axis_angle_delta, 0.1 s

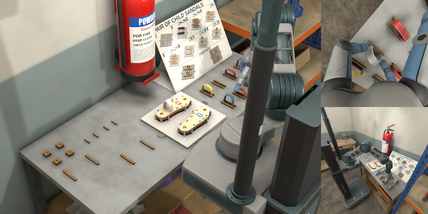R 319 -498 41, 0 0 -100, 100 1 0, 49, tips 0 -34 157, 124 0 138, 0 34 158, -124 0 138. Base. Camera -504 1022 1263, 52 -58 -63, -74 -67 0

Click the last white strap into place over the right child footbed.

position: 0.0 0.0 0.0; gripper: 4.4; thumb: 0.0 0.4 0.1; index: 0.0 0.0 0.0; middle: 0.0 -0.5 0.0; ring: 0.1 0.0 0.0
base: 0.0 0.0 0.0
